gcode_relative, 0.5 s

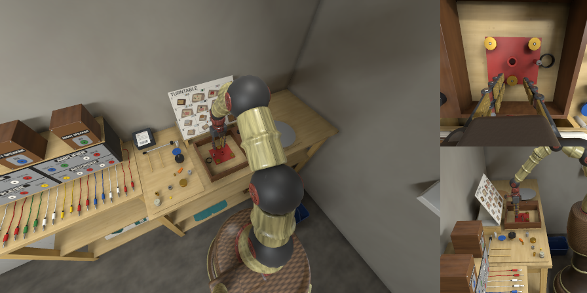R 617 -83 74, -1 0 -100, -10 100 0, 46. Base. Camera 48 160 899, 54 -24 -81, -41 -91 0

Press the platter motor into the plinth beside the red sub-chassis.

G91 G1 X-34.2 Y78.8 Z30.2 A0.4 B-0.3 C23.6 S45.9
